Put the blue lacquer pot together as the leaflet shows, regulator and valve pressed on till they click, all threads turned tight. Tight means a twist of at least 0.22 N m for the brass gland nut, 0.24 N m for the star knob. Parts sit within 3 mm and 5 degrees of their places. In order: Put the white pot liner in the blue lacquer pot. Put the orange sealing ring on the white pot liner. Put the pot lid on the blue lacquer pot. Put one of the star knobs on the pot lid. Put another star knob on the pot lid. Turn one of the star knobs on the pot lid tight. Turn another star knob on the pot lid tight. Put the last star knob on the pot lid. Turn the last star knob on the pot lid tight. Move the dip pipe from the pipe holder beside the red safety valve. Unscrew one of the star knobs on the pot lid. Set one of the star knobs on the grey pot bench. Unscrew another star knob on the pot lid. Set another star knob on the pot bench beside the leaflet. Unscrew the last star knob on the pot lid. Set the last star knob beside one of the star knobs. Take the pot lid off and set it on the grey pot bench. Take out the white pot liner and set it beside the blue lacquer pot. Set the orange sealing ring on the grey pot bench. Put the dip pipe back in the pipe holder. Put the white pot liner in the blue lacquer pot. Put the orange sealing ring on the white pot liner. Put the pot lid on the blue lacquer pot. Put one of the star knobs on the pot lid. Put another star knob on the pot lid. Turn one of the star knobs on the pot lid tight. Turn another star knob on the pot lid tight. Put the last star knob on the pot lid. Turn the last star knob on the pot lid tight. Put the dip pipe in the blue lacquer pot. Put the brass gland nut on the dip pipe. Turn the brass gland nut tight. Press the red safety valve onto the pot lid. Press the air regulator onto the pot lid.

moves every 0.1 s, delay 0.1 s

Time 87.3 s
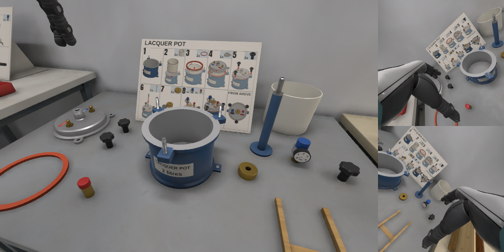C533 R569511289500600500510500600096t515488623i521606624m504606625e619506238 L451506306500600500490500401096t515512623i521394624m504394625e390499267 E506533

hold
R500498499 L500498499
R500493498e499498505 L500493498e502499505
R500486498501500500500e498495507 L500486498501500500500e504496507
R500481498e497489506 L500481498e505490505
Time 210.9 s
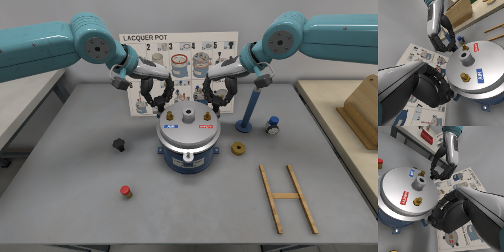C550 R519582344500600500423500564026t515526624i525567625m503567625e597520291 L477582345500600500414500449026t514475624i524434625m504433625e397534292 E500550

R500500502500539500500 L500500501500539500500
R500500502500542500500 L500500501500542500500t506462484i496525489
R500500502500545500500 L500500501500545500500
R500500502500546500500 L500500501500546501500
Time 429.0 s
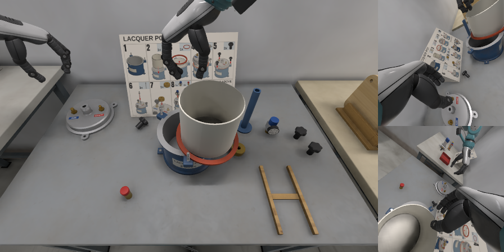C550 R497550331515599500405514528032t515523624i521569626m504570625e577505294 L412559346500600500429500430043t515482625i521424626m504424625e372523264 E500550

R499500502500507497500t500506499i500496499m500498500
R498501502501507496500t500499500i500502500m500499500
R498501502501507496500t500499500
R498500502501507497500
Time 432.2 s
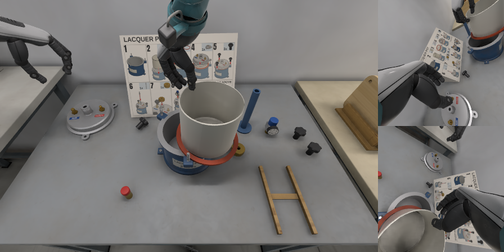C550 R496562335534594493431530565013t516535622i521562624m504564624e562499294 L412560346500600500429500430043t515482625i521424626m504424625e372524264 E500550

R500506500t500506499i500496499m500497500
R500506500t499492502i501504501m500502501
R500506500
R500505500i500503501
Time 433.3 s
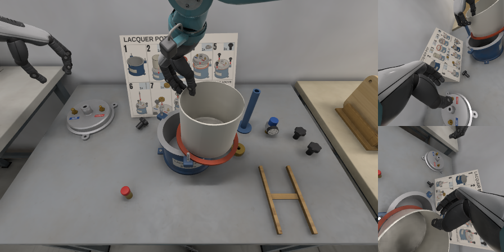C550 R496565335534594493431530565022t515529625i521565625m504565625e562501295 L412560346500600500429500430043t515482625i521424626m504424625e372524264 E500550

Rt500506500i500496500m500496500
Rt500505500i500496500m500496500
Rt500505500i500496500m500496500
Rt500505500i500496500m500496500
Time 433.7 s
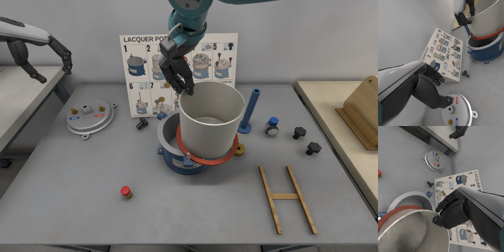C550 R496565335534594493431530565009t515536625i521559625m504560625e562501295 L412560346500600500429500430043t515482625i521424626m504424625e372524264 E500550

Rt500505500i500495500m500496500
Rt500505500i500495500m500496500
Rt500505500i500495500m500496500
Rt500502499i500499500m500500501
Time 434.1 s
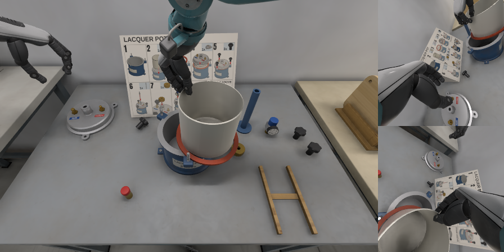C550 R496565335534594493431530565002t515539625i521555626m504556626e562501295 L412560346500600500429500430043t515482625i521424626m504424625e372524264 E500550

Rt500507498i500497499m500499500
Rt501511496i500495497m500498498
Rt501511496i499494497m500497498
Rt501511496i499493497m500496498
R500500500i499493498
Rt501510497
hold
Rt502516494i499490496m501495498
Rt502522491i499486494m501493497
hold
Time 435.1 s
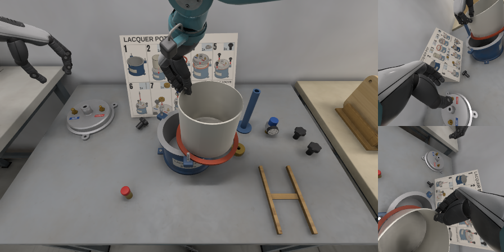C550 R496565335534594493431530565000t515541625i521554625m504556625e562501295 L412560346500600500429500430043t515482625i521424626m504424625e372524264 E500550

hold
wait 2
Rt503527487i499483492m500491495
R499498500t504528486i499482491
R497497501
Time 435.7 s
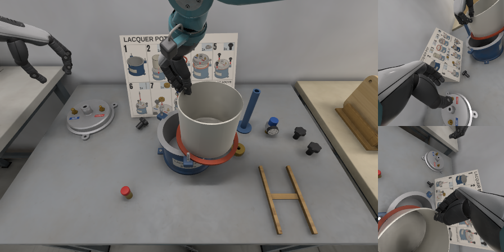C550 R496565335534594493431530565000t515542624i522554625m504555625e562501295 L412560346500600500429500430043t515482625i521424626m504424625e372524264 E500550

R496498502
R495499502
R495499503
R495499502
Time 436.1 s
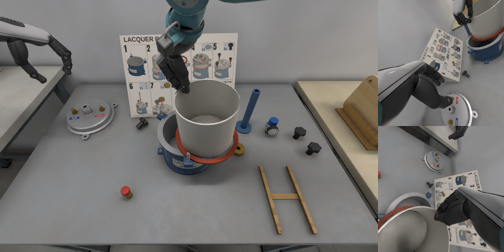C550 R494564336534594493431530566000t515542624i519554625m504555624e560501295 L412560346500600500429500430043t515482625i521424626m504424625e372524264 E500550

R495500502
R495499502
R495499503
R495500503
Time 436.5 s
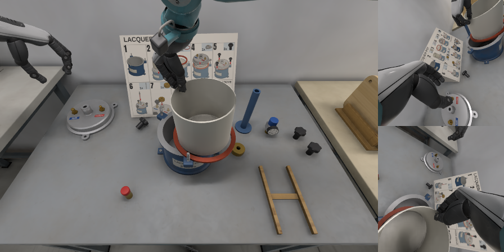C550 R492564337534594493431530565000t515542624i519554625m504555624e558502295 L412560346500600500429500430043t515482625i521424626m504424625e372524264 E500550

R496500502
R496500502
R495500502
R495500502t503527487i501481491m501492496
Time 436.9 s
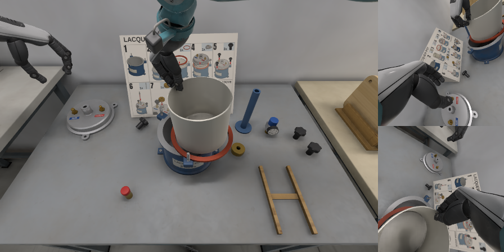C550 R490564338534594493431530565000t515542624i519554625m504555624e556503296 L412560346500600500429500430043t515482625i521424626m504424625e372524264 E500550

R495500502
R497500502
hold
hold
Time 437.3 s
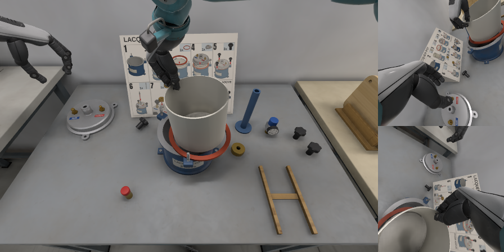C550 R489564338534594493431530565000t515542624i519554625m504555624e555503296 L412560346500600500429500430043t515482625i521424626m504424625e372524264 E500550

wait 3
R498499499500499500500
R496499498500496500500
R495500497500494499500
R495500497499493499500
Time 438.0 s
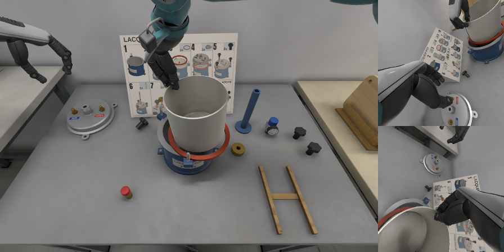C550 R487564338535594495428530562000t515542624i519554625m504555624e554503296 L412560346500600500429500430043t515482625i521424626m504424625e372524264 E500550

R495499497499493500500
R495499497500493500500
R495500496500493500500
R494500496500492500500
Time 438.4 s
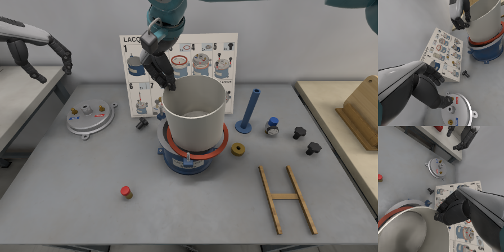C550 R486564337535594498422531555000t515542624i519554625m504555624e554505297 L412560346500600500429500430043t515482625i521424626m504424625e372524264 E500550

R495500496500492500500
R495499496500492500500e498500500
R495499496499492500500e498499499
R495500496500492500500
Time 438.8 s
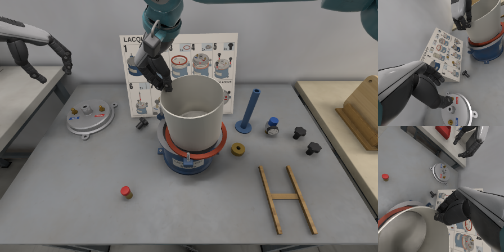C550 R483564335535594502416530546000t515542624i519554625m504555624e553505297 L412560346500600500429500430043t515482625i521424626m504424625e372524264 E500550

R495500496500493500500
R496500495500493500500
R496500495500492499500
R496500495500492499500
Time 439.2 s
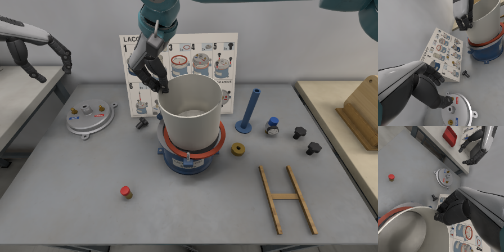C550 R482564333535594506412530536000t515542624i519554625m504555624e553505297 L412560346500600500429500430043t515482625i521424626m504424625e372523264 E500550

R496500495499492500500
R496500495499491500500
R496500496500491500500
R496499495500491500500
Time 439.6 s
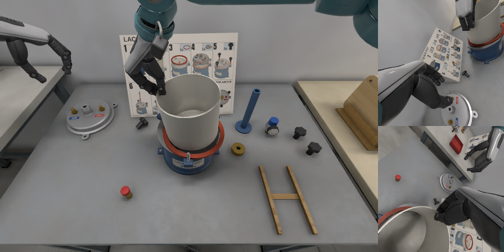C550 R480564332534594510408531524000t515542624i519554625m504555624e553507298 L412560346500600500429500430043t515482625i521424626m504424625e372523264 E500550

R496499494500491500500
R497500495500491500500t502527487
R497500495500491500500
R497500495500491500500
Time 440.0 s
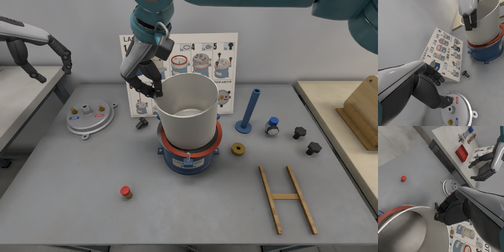C550 R478564330532594514405530512000t514542624i519554625m504555624e553508298 L412560346500600500429500430043t515482625i521424626m504424625e372523264 E500550

hold
R500500498500498499500
R500499499
hold
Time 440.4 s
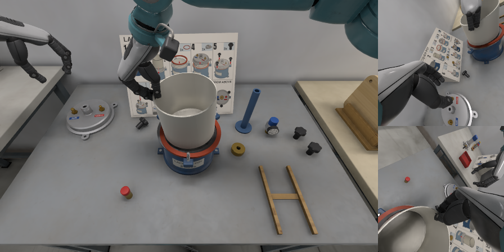C550 R478564329531593517405531506000t514542624i519554625m504555624e553509298 L412560346500600500429500430043t515482625i521424626m504424625e372523264 E500550

hold
hold
R499500500
R497500500
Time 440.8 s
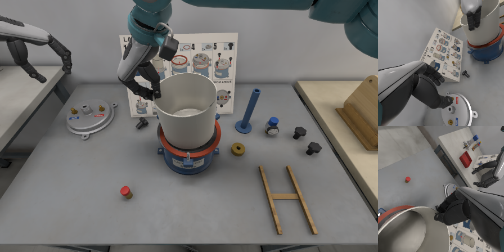C550 R478564329531593517405531506000t514542624i519554625m504555624e553509298 L412560346500600500429500430043t515482625i521424626m504424625e372523264 E500550

R495500500
R494500500
R494500499
R495500499
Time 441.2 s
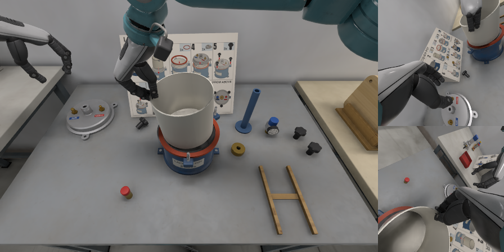C550 R475564328532593517405531506000t514542624i519554625m504555624e550509298 L412560346500600500429500430043t515482625i521424626m504424625e372523264 E500550

R495500499
R495500498e494496498
R495499498e496497498
R495499497e496501500
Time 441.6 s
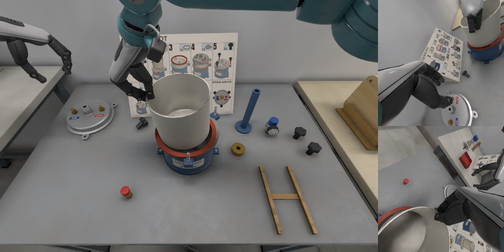C550 R473564328531593517405531506000t514542624i519554625m504555624e549509298 L412560346500600500429500430043t515482625i521424626m504424625e372524264 E500550

R495500497e497507502
R495500497
R495500497
R495499497500500500500e497504501
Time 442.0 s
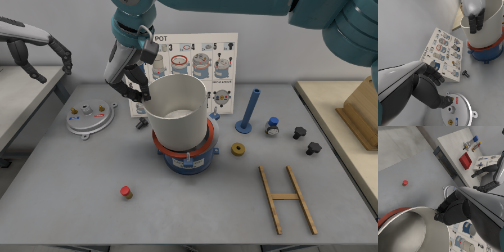C550 R471564327531593517405531506000t514542624i519554625m504555624e547510298 L412560346500600500429500430043t515482625i521424626m504424625e372523264 E500550

R496499497e499507502
R496500497e497507502 Le499502500
R496500498e496505501
hold
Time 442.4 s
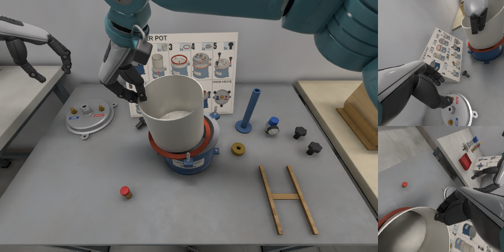C550 R469564325531594516405531506000t514542624i519554625m504555624e546513299 L412560346500600500429500430043t515482625i521424626m504424625e372524264 E500550

hold
hold
hold
hold
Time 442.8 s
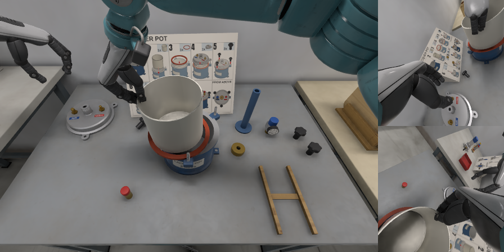C550 R469564325531594516405531506000t514542624i519554625m504555624e546513299 L412560346500600500429500430043t515482625i521424626m504424625e372524264 E500550

hold
Re500500499 Le500505501
R500500500 Le500512502
Le500516504
Le500515503
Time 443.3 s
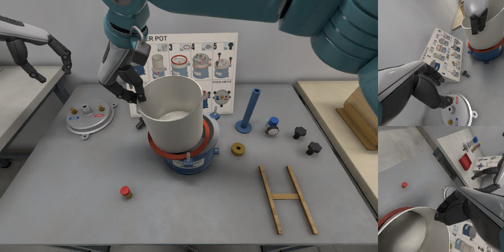C550 R469564325531594516405531506000t514542624i519554625m504555624e546513299 L412560346500600500429500430043t515482625i521424626m504424625e372527265 E500550

Le501515505
Le501516504
Le502516505
Le503515506
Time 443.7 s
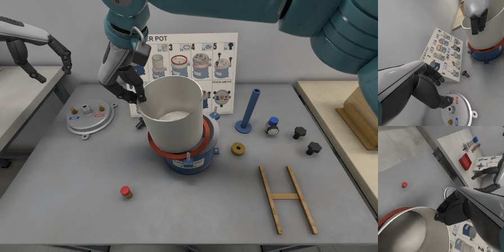C550 R469564325531594516405531506000t514542624i519554625m504555624e546513299 L412560346500600500429500430043t515482625i521424626m504424625e373534267 E500550

Le504516507
Le504518505
Le505518506
Le507519508
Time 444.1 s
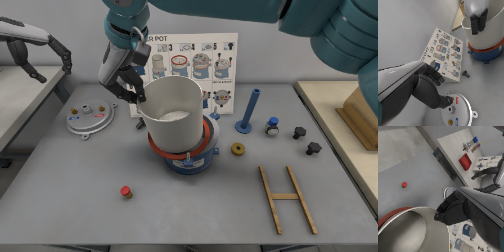C550 R469564326531594516405531506000t514542624i519554625m504555624e546513299 L412560346500600500429500430043t515482625i521424626m504424625e374542269 E500550

Le508519509
L500500500e509519509
R500499500t502527487i500480491m500493497 L501500499501500499500t500495500i500506500m500504500e508518506
R501496500 L504501496502501497500m500505500e502514498
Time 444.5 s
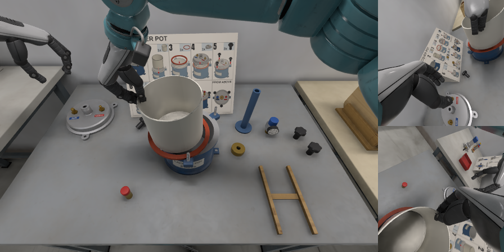C550 R469564325531594516405531506000t514542624i520554625m504555624e546513299 L412560346501600500429501430041t515481625i521426626m504425625e378549272 E500550

R502493500 L508502491504502494500t500495500m500505500
R502488501i498484492 L512503487507503490500i500503499m500501500
R501484501 L516504483509504487500t500490498i500507498m500503499
R500482500 L517505481510505486500t500499500i500500499m500501500
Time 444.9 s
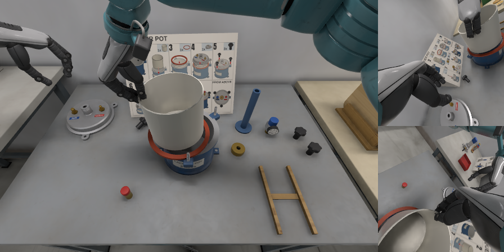C550 R470559326531594517405531506000t514542624i519554625m503555625e546511298 L418561341514599509427517434029t515475624i521432625m504429625e374555265 E500550

R500482499i500480491 L518505480510505485500i500498500
R501483499 L519505480510505484500
R503483499500501499500 L519505481510505484500i500499501
R508485499500503499500i497486493 L519506481510505485500
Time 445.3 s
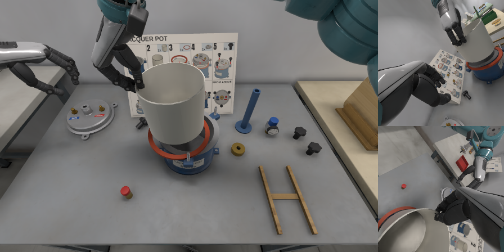C550 R470553326531594516405531506000t514542624i523552625m503556625e546508297 L425563334534592521429539442030t515475624i521431625m504430625e369560250 E500550

R515489498500505500500i496489495 L519506481510505485500
R523495497500507500500i497487494m501491496 L519506481510505484500
R528499497500508500500i498483492e530493499 L519507481510505484500
R530501497500509499500e531492497 L519508481510504485500
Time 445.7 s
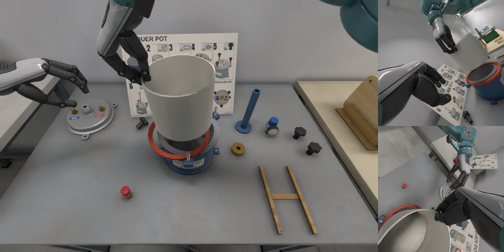C550 R478549325532594514406530513000t514542624i522554625m503556625e555506297 L434564327555578531437563454030t515476625i521431626m504430625e371571239 E500550

R530501496500510499500t503527487i497485493m501492496e529494497 L519507481510504485500
R530501496499510499500i496488495m501491496e528497497 L519507481510505485500
R530502496499509499500e530497495 L519508482510505485500
R531502496500509500500e529496494 L520508482510505485500
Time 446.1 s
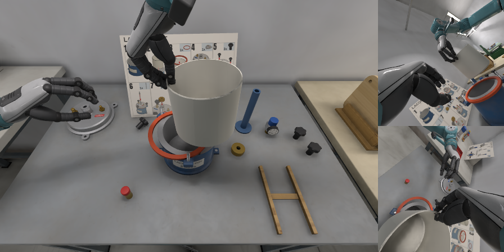C550 R490550323534594509409531526000t514542624i524553625m503556625e567504296 L443567319572558538450581469030t515476625i521431626m504430625e383589232 E500550

R530501496500509500500t504527487i496486493e529497493 L520510483510505486500
R530501496499509499500e527499493 L519514487508504489500
R530502496499509499500e526499492 L518518492505503492500
R530501496500510499500i498484492e525497490 L515520496503502495500
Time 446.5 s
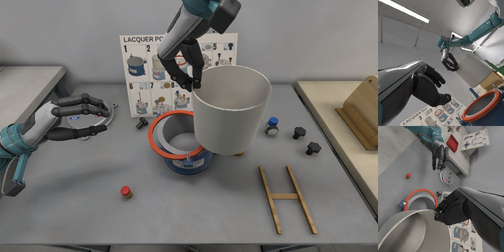C550 R503551321535594505413530538000t514542624i522554625m503555625e579503293 L451571313583539540465592483030t515476625i521431626m504430625e397601226 E500550

R530500496500510499500 L513520497502501497500
R530501496500509499500 L511520499
R530502497499509500500i494490496 L511521501
R529501496499509500500 L510521502
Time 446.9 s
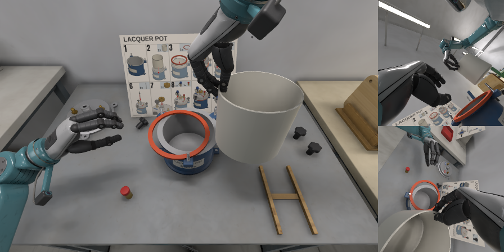C550 R516551319535594500419530550000t515542624i527551624m503556625e590503288 L457579312585534540469594485030t515476625i521431626m504430625e404604224 E500550

R526501496500508499500 L510520502
R521501497500506499500t504527487i496484492m501491495 L510520501
R514500499500504499500 L510520501e508503499
R507500500 L509519501e506502500
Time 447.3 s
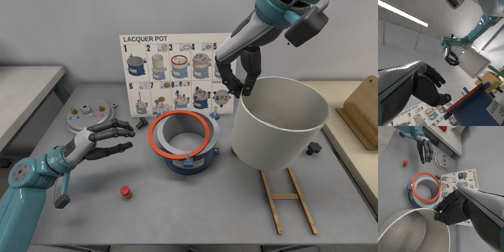C550 R527552318535594496425530559000t515542624i526552624m503555625e597504284 L462589313585534539469594485030t515476625i521431626m504430625e409606224 E500550

Rt504527487i494487494 L506515501
R499500499499500500500 L503508501
hold
R500499500t505527487i495484493m502491496 L500500500
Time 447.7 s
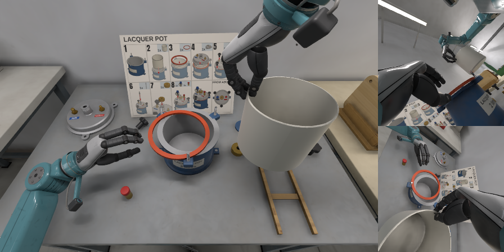C550 R527552317535594496425531559000t515542624i524553625m503555625e598505284 L463593313585534539469594485030t515476625i521431626m504430625e410607224 E500550

hold
Rt506527487i497482492
Ri501481491
hold
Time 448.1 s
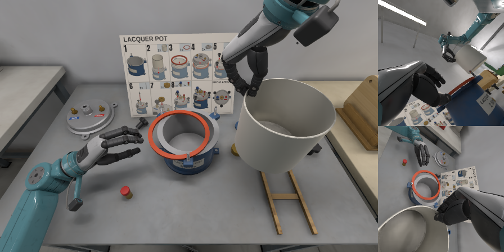C550 R527552317535594496425531559000t516542624i522554625m504554624e598505284 L463593313585535539469594485030t515476625i521431626m504430625e410607224 E500550

Rt503528487i496483492
L501500501500500499500t500496500i500504500m500504500
L503502502501500498500t500494499i500504499m500501500
Ri502481491 L505503502502500497500t500498500i500502500
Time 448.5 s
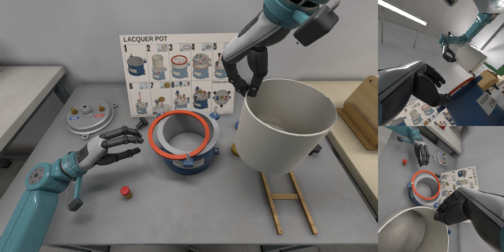C550 R527552317535594496425531559000t515541625i516554625m504553624e598505284 L464593314586533540470594486025t515473624i521434625m504432625e411607224 E500550

L506504502502500496500t500497500i500502500m500501500
L506503503502501496500t501489497i500508498m500504499
Rt503529486i498483492m500494497 L506504504502500497500t499500500i500501500m500503500
L506503504501500497500t499503500i500498500
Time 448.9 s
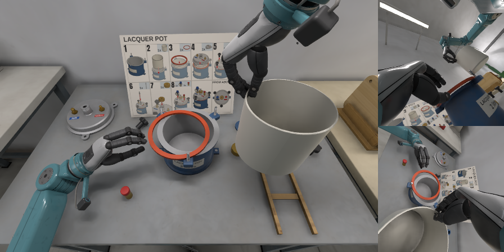C550 R527552317535594496425531559000t516541625i523553625m504553624e598505284 L467594315587527540475596489014t516466623i521439624m504435625e416609226 E500550

L506503503
L506502503
L506502503
L506502503501500500500
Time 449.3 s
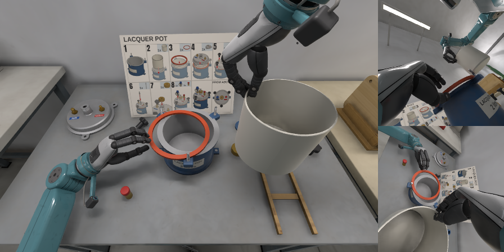C550 R527552317535594496425531559000t516541625i521553625m504553624e598505284 L469595316588526540477597489022t515472624i521435625m504435625e418610227 E500550

R500500500 L506502502
L505501502
L503501501
hold
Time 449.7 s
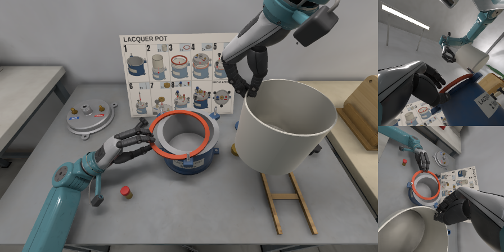C550 R527552317535594496425531559000t516541625i521553625m504553624e598505284 L471596317588525540477597490022t515472624i521435625m504435625e419610228 E500550

L500500500
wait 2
Lt500499500m500501500
Lt500496500i500504500m500505500
hold
Lt500496500i500504500m500505500
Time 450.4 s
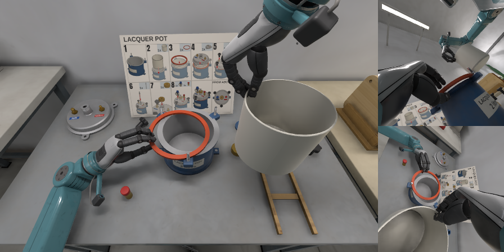C550 R527552317535594496425531559000t516541625i521553625m504553624e598505284 L471596317588525540477597490016t515469624i521437625m504438625e419610228 E500550

Lt500497500i500504500m500505500
Lt500497500i500504500m500505500
Lt500497500i500504500m500505500
Lt500497500i500504500m500505500
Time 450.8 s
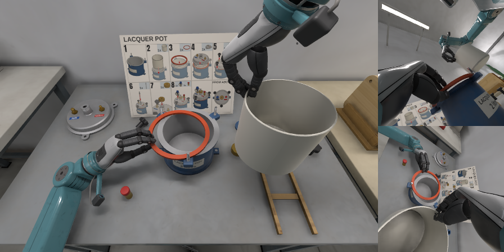C550 R527552317535594496425531559000t516541625i521553625m504553624e598505284 L471596317588525540477597490008t515466624i521442625m504444625e419610228 E500550

Lt500497500i500504500m499500500
Lt500501500i500505500
Rt502529486i498482491 Li500505500m500499499
Lt500496499i500502499m500503499
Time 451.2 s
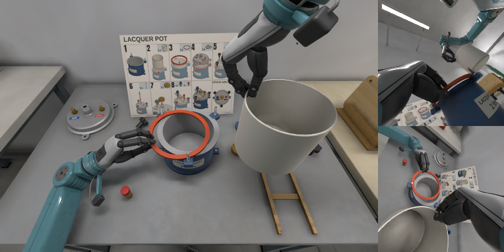C550 R527552317535594496425531559000t516541625i521553625m504553624e598505284 L471596317588525540477597490007t515466624i521445626m504444626e419610228 E500550

Lt501490498i499502498m501505499
Ri495485493 Lt501488497i499503498m500505499
hold
Li500506498
